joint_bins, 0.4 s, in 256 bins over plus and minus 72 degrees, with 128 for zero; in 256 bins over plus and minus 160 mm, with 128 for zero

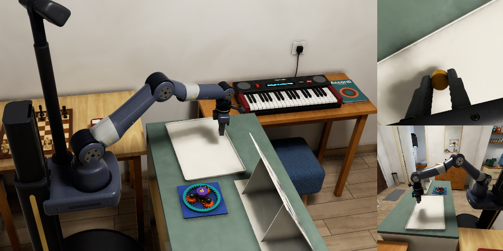R joints -18 65 40 0 75 -154, 666 199 88, 1 0 -100, -14 -99 0, 24. Torso joints 509. Base. Camera 140 -1382 1378, 18 77 -61, 98 -21 3

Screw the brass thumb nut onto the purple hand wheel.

138 108 165 128 111 127 0 128 128 128 128
